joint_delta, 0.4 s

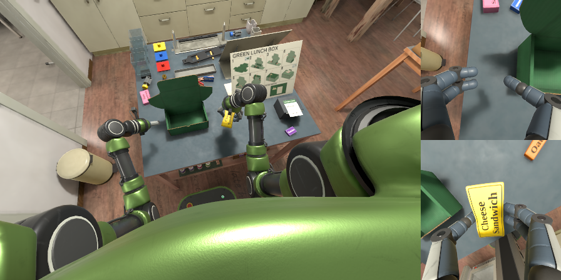R joints 8 1 122 35 -99 123, 487 -222 140, 9 -5 -99, -50 -86 -1, 42, tips 0 -30 145, 12 29 146, -12 29 146. L joints 8 -1 115 43 -89 79, 556 200 121, 53 0 -85, -1 -100 -1, 40, tips 0 29 130, 12 -28 131, -12 -28 131. Torso joints 578. Base. Camera 91 -15 821, 39 -10 -91, -26 -97 0

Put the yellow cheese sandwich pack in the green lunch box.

R376570414502519452498t500501499i500499500m500500501 L500500500501500500499t500500499i500500500m500500500 B500500500
